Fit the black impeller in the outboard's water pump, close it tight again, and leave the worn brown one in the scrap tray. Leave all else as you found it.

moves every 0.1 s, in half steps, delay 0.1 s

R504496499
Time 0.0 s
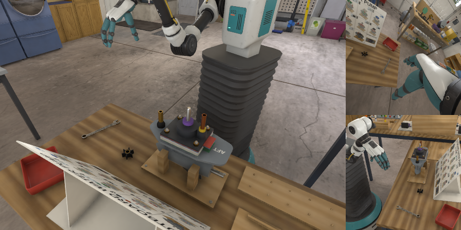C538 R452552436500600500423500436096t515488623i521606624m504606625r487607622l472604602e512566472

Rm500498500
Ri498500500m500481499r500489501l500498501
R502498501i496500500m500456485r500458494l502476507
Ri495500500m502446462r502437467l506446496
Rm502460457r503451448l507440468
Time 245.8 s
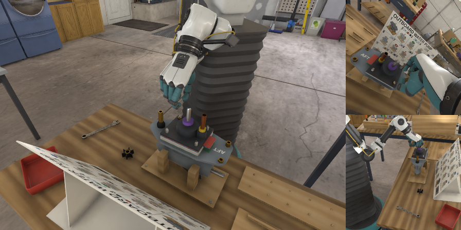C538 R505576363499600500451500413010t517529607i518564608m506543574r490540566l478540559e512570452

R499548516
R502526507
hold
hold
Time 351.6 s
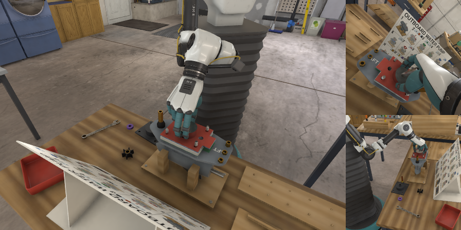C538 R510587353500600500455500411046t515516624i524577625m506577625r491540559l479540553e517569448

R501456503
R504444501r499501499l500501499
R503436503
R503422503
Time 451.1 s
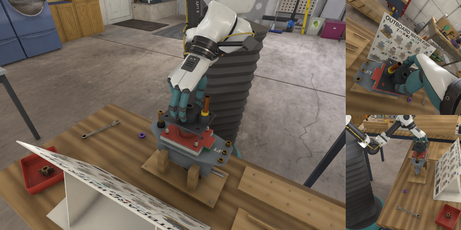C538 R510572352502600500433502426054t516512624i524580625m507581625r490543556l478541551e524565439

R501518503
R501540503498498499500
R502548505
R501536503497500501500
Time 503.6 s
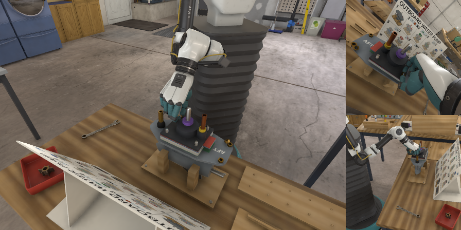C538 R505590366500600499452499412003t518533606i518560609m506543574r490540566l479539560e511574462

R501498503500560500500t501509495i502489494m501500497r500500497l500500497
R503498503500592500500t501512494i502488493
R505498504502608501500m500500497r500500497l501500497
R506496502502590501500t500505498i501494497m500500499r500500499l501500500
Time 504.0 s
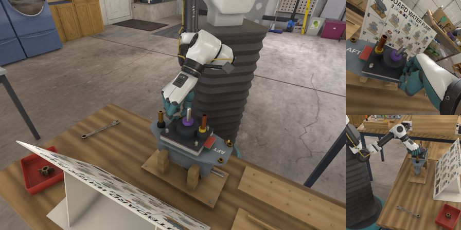C538 R505590367500600500416500446002t519534606i518559608m507543570r490540563l479539557e522572455

R504496501500552500500t500499500i501500500m500500502r500500502l500500502
R502498501500498500500t500497501i500502500m500500502r500500502l500500502
R501498503500444500500t500496500i500503499
R499498502500406500500
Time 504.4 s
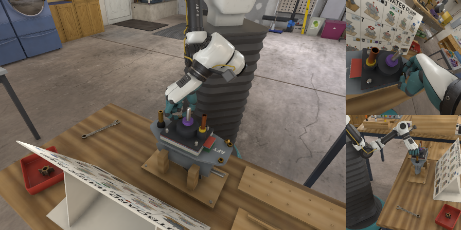C538 R505590366500600500409500460004t518532606i518560608m507543572r491540564l479539558e525570451

R497496501500392500500t500499500i500503500m500500501r500500501
R500496500498410499500t499505500i500496500m500501503r500500502l500500502
R502496501498444499500
Ri500495500l500500501
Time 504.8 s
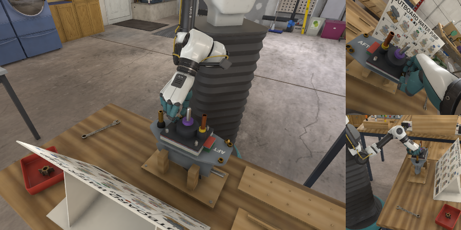C538 R504590366500600500451500413004t518533606i518560608m506544574r491540566l479539560e511573461

R504496501500496500500t500500499i500498499
R504498501500524500500t501506496i502493495m500500497r499500498l500500498
R504498501500562500500t502512493i503487492r500500497
R504498501500592500500t502513493i503486492m500500497r500500497l501500497
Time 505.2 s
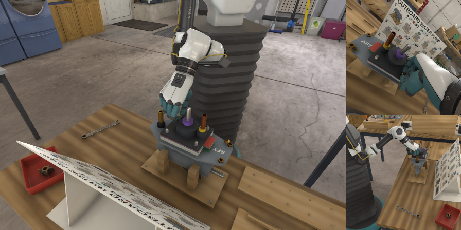C538 R504590367500600500440500420002t517534605i520559607m507544572r490540564l479539558e515573460

R506496502499608502500t502514493m500500497r500500497
R506496502499592502500t502507497i501493497m500500499r500500499l500500499
R504496501499554502500t501500500i501500500m500500501r500500502l499500501
R502498501500498500500t501497500i501502500m500500502r500500502
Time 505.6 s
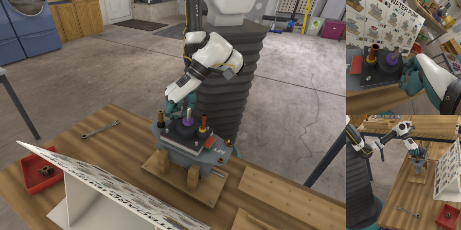C538 R505590367500600499406500465002t517535605i519559608m507544571r490540563l479539557e525570451

R500498500502444501500t500496501i500503500
R499498502502408501500t500497500
R499496502500394500500t500499500
R501496503498412499500t500504500i499495500m500500502r500500502l501500502
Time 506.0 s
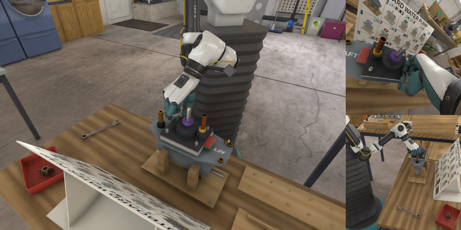C538 R505590366500600501427500432007t517531606i519561608m507544572r490540564l478539558e521572456

R502496501498446499500i499495500
Rt500504501i499500500
Rt501500499i501497498
R504498501500522500500t502506496i502491495m500500498r500501498l500500498
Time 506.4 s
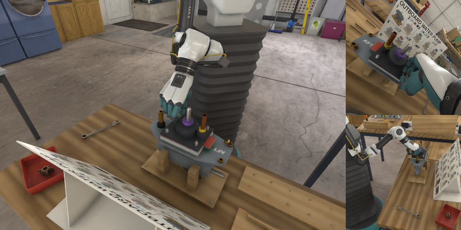C538 R505590366500600500452500412003t517534607i518560608m507544574r490540566l479539560e511573461

R501498503500560500500t502509495i502488494m500500497r500500497
R503498503500594500500t500507497i501490495m500500497l501500497
R505498504500610500500t500509496i502490494m500500497r500500497
R506498502499592502500t500504498i501495497m500500499r500500499l500500499
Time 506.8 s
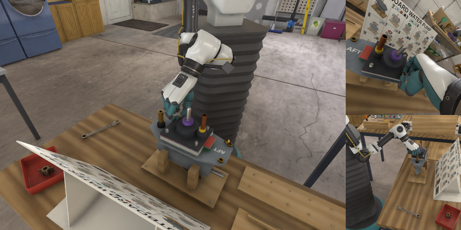C538 R504590367500600500417500445002t518535605i518559608m507544570r491540563l479539556e522572455

R506498502499554502500t500499500i501500500m500500502r500500501l499500501
R504498501500500500500t501497500i500502500m500500502
R502498501500446500500t501496502i500503500
R497498501500408500500t500497500
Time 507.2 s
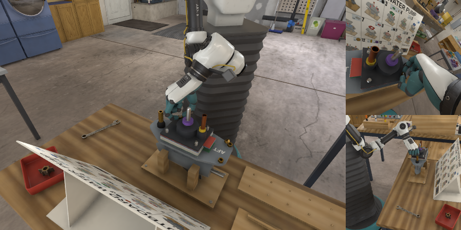C538 R505590367500600500412500453006t519532606i519561608m507544571r491540564l478539557e524571453

R497496501500392500500t500499500
R500494500500410500500t499505500i500495500m500500503r500500503l501500502
R502494501498446499500t499505501
Ri500497499
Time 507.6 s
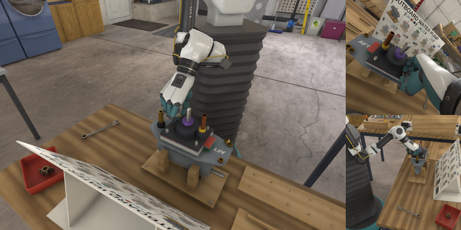C538 R504590366500600500451500413003t518533607i518560609m507544574r491540566l479539559e511573461

Rt500501498i500496497r499500500
R504498501500524500500t501507495i502491494m500500497r500500497l500500498
R502498501500562500500t501512492i503486491r500500497
R503498503500592500500t502514493i503485492m500500497r500500497l501500497
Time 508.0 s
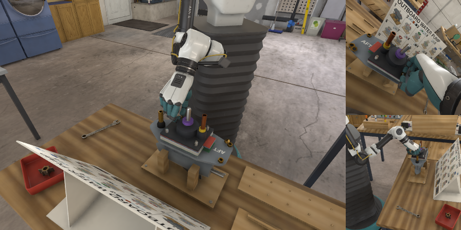C538 R504590366500600500445500416003t518534606i519559608m507544573r490540565l479539558e511573461

R505498504501608503500t502515493m500500497r500500497
R506496502501590503500t502507496i501492496m500500499r500500499l500500499
R506496502499554502500t501499500i500501500m500500502r500500502l499500501
R504498501500500500500t501497501i500503500m500500502r500500502
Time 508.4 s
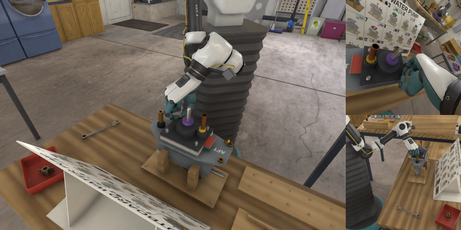C538 R505590367500600500406500465002t517534605i518558608m507544571r490540563l479539556e525570451

R502498501500444500500t501496501i501504500
R499498502500408500500t500497500
R497496501500394500500t500499499
R499496502500412500500i499501500m500500501r500500501l501500501
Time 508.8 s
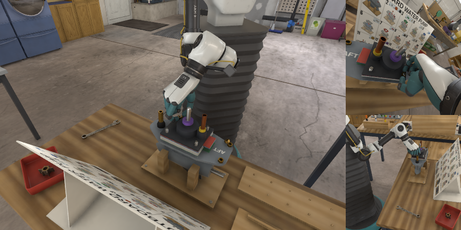C538 R505590367500600500433500426008t517531606i519562608m507544572r490540564l478539557e517573459

R500494500498448499500t500500501i499501500m500500502l501500502
R503496499498482499500i499501500r500500502
hold
hold
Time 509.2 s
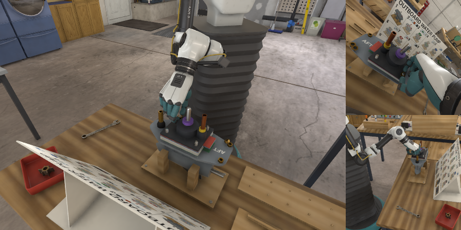C538 R505590366500600500451500413008t517531607i518563608m507544573r490540566l479539559e511573461

R502496501500498500500t500505500i500495500m499500501
R501498503500496500500r500501500
R499498502500498500500i500495500
R501498503500508500500t500498500
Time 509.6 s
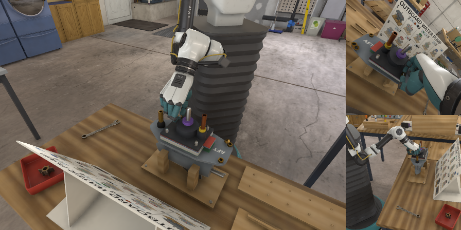C538 R505590366500600500453500412003t517534607i518560608m506544574r491540566l479539559e510573462

R502498501500542500500t501503497i501494497m500500499r500500499
R504498501500578500500t501510494i502490494m500500497r500500497l500500497
R505498504500604500500t502515492i503486491
R506496502499604502500t501510495i502490494l500500499
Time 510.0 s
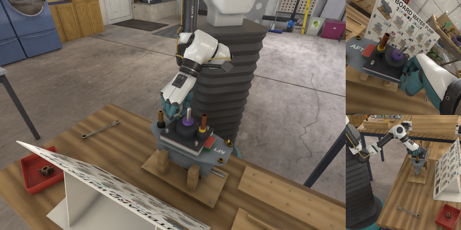C538 R505591367501600500421501438001t518535605i518558608m506544572r491540563l479539557e520572456

R504494501499572502500t500502499i500497498m500500501r500500501l500500501
R502494501499528502500t500497501i500501500m500500502r500500502l500500502
R500494500500468500500t500495502i499504500
R499496502500424500500t500495502
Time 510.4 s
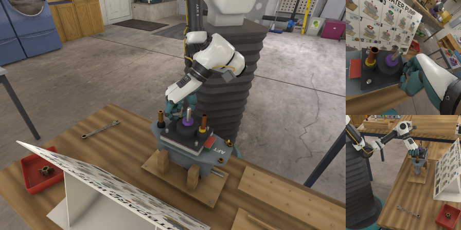C538 R505590366500600499407500464003t517533606i518559608m506544573r491540565l479539558e525570451

R499496502500396500500t500498500i500502500
R499496502500396500500t500506499i501495500m500500501r499500501l500500501
R502494501500426500500t500506499
R502496501500462500500i500495500
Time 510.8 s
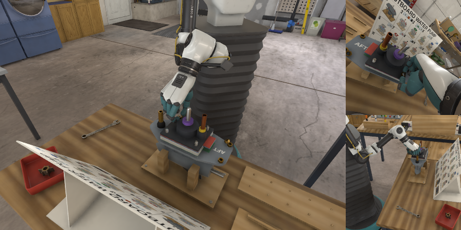C538 R504590367500600500449500414003t517533607i518560609m506544574r490540566l478539559e512573461

R504498499498492499500t500501499i500497498
R504500501500508500500t501507496i502491494m500500498r500500498l501500498
R504500501500542500500t502513493i503486491m500500497r500500497
R503498503500578500500t502514493i503485491m500500497l501500497
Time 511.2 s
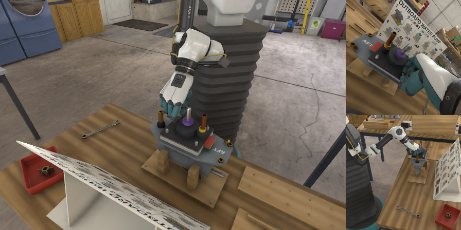C538 R504590366500600500445500416002t517534606i519559608m506544572r490540564l479539558e513573460

R505498504500604500500t502515492i502484491m500500497r500500497
R506498502499606502500t502511494i502488493
R506498502499572502500t501504498i500496498m500500501r500500501l500500501
R504498501499530502500t501498500i499502500
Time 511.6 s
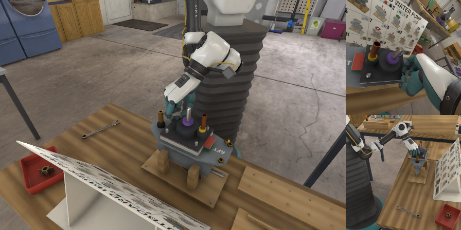C538 R505590367500600500407500463001t515535605i521558608m506544570r490540562l479539556e525570451

R502498501500470500500t501495501i499504500
R500498500502424501500i499504500
R499496502500396500500t501498500
R499494502500396500500t501504500i499495499m500500503r500500502l500500502
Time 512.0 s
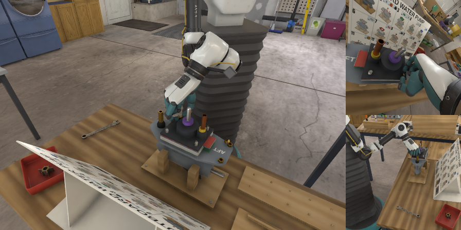C538 R505590366500600500427500432007t517531606i519562608m506544571r490540564l479539557e519573457

R499494502498428499500
R502496501498464499500i500495500r500500502
Rt501501499i501497498
R504498501500506500500t501507496i502492495m500500498r500501498l501500498
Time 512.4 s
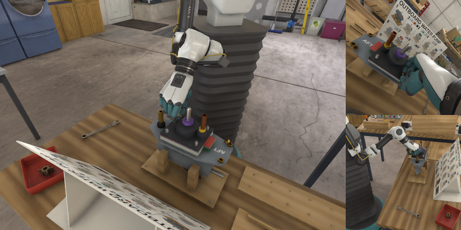C538 R504590366500600500453500412003t517534606i518559609m506543574r490540566l478539559e511573461

R502498501500542500500t502512493i503487491m500500497r500500497
R503498503500578500500t502513493i503486491m500500497r500500497l501500497
R506498502500604500500t501515493i501485491m500500497r500500497
R506496502500606500500t501511495i501488494
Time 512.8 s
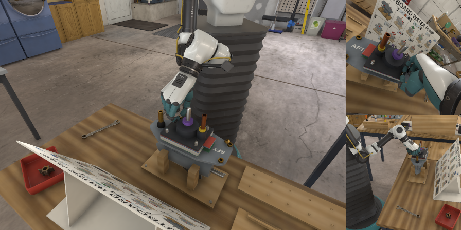C538 R504590367500600500422500437002t519535605i518559608m506544570r490540562l479539556e520572456

R506496502499574502500t499503499i502495498m500500501r500500501l500500501
R504498499499528502500t500498500i501501500
R503498499500470500500t500496501i501503499
R500498500501424498500t501496501
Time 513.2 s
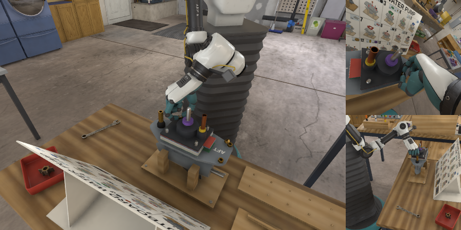C538 R505590366500600500409500459004t518533606i520560608m506544571r490540563l479539557e525571452

R497496501500398500500t500498500i500503500
R497494501499398502500t500505500i498495500m500500503r500500503l500500502
R499494502499428502500t500505500i498495500
R502496501498462499500t500504500i499495500
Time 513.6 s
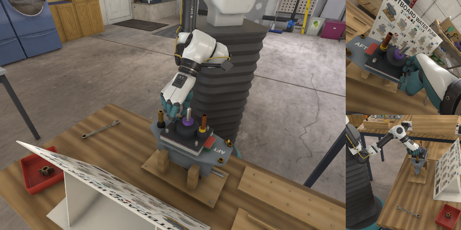C538 R504590366499600500449500414003t518534607i519559608m506543573r490540566l479539559e512573461

R504498499498490499500t500501498i500498498
R504498501500508500500t500507495i501492495m500500498r500500498l500500498
R503498503500542500500t501513493i502487492m500500497r500500497
R503498503500578500500t501514493i503486492m500500497r500500497l501501497
